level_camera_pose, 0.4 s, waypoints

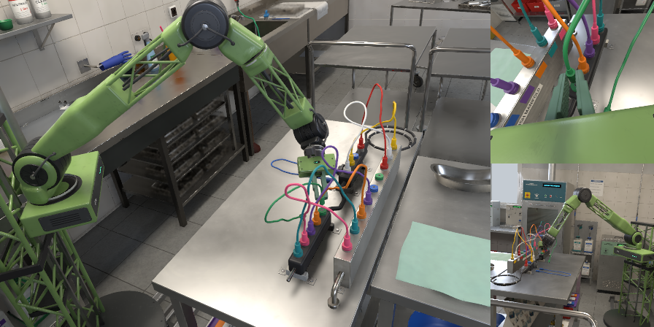R 141 709 886, 0 51 -86, -100 0 0, 13. Base. Camera 829, -6 53 85, 99 12 0
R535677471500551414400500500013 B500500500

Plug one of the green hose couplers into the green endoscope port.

R535681472500552414400500500000
